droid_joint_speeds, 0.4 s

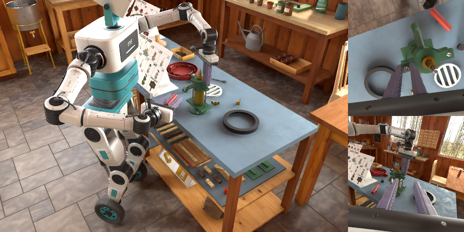R joints 65 81 -75 99 -10 62 -96, 443 -219 337, 16 98 -14, 99 -16 0, 40. L joints 104 33 -104 90 -78 84 -84, 500 162 224, -1 -1 -100, -66 75 0, 20. Torso joints 384. Base. Camera 785 -1251 1037, -26 77 -59, 95 31 -1

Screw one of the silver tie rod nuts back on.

[0.00, 0.00, 0.00, 0.00, 0.00, 0.00, -0.01, 0.69, 0.07, -0.02, -0.12, -0.02, 0.08, -0.07, 2.15, 0.85, 0.002, 0.000, 0.000, 0.000]
